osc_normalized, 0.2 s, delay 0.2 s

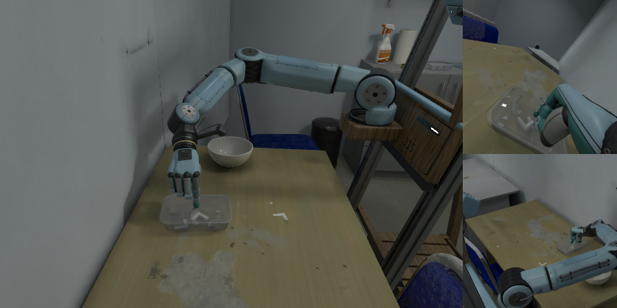R 771 340 51, -14 34 -93, -10 93 35, 0, tips 21 44 80, 17 47 124, 6 43 75, -10 40 66, -22 39 60. Camera 660 990 524, 3 -89 -45, -100 -5 2

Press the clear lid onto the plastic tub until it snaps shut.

[-0.001, -0.001, 0.006, 0.000, 0.000, 0.000, 1.00, 0.000, 0.000, 0.000, 0.000, 0.000, 0.000, 0.000, 0.000, 0.000, 0.000, 0.000, 0.000, 0.000, 0.000, 0.000]
